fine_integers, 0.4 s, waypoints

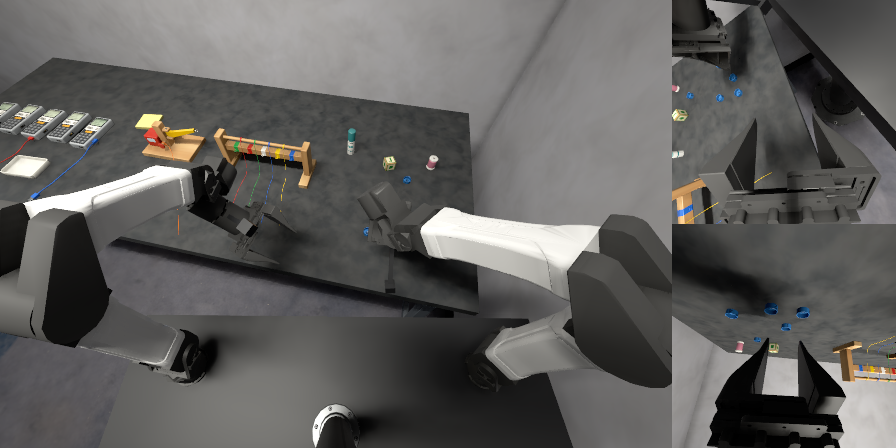R 359 -119 92, 67 -7 -74, 9 100 0, 40. L 291 119 160, -9 -65 -76, -85 44 -28, 75. Camera 22 1 691, 52 1 -85, 1 -100 0
35888,-11854,9228,1115,24059,-478,3950,29074,11901,15978,12503,-22904,7840,7500

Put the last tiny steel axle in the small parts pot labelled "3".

33300,-13690,9428,1129,23979,-560,3938,29068,11889,15970,12497,-22904,7836,7500
